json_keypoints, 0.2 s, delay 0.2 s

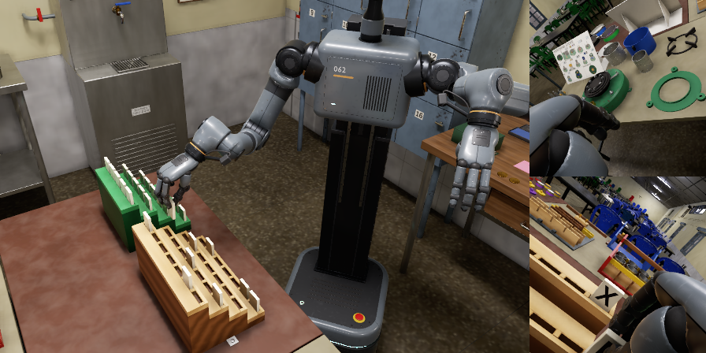R 557 -421 190, 21 -14 -97, 78 -58 25, 2, tips 16 38 123, 24 56 124, 6 55 124, -13 42 57. L 519 277 380, 0 0 -100, -100 0 0, 96, tips 17 13 122, 29 -106 123, 6 -107 125, -18 -107 121. Camera 1431 130 954, -79 -26 -56, -32 95 1
{"right": {"points": [531.2, -404.4, 306.4, 548.4, -414.6, 187.6, 565.2, -427.0, 193.0], "thumb": [16.3, 37.5, 122.6], "index": [24.3, 55.9, 124.3], "middle": [5.6, 55.2, 124.1], "ring": [-13.5, 41.9, 57.2]}, "left": {"points": [519.0, 276.9, 499.8, 460.9, 276.8, 379.8, 576.9, 276.8, 379.7], "thumb": [16.8, 12.6, 122.0], "index": [29.1, -106.0, 123.5], "middle": [5.6, -106.9, 124.6], "ring": [-18.0, -107.0, 121.0]}}

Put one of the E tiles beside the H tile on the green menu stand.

{"right": {"points": [445.6, -459.8, 286.1, 462.3, -469.3, 167.2, 477.9, -480.8, 172.0], "thumb": [21.5, 71.5, 104.2], "index": [23.3, 37.8, 116.2], "middle": [5.6, 38.6, 114.3], "ring": [-13.2, 41.2, 57.8]}, "left": {"points": [519.0, 277.0, 499.7, 460.9, 276.9, 379.7, 576.9, 277.0, 379.6]}}
